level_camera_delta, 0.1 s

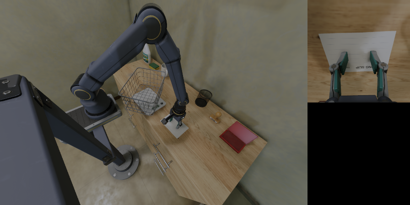R 127 568 304, 0 100 0, -63 0 78, 50. Camera 582, 0 77 64, 100 0 0

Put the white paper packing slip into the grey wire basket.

R500504500500500500490
